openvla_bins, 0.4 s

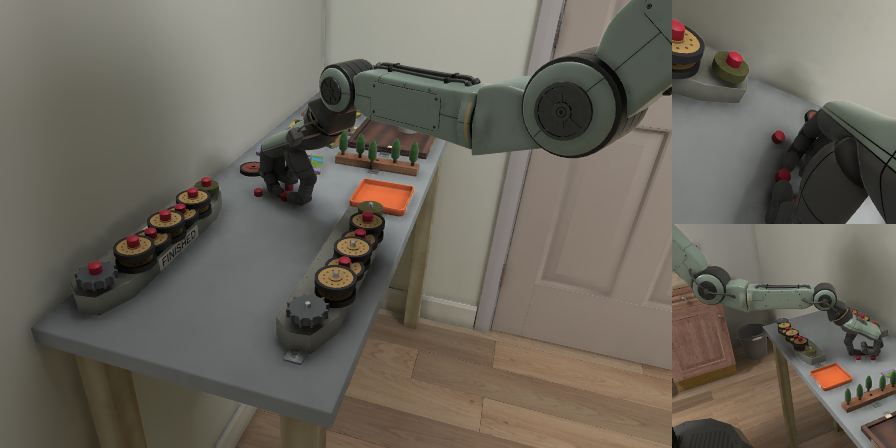R -88 -43 980, -3 86 51, -70 -38 60, 4, tips 22 38 128, 25 70 130, 8 52 88, -13 49 79. Base. Camera 1198, 3 -86 -51

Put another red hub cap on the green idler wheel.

130 121 123 128 128 128 0 127 130 128 128 126 128 128 128 125 128 128 125 128 128 128
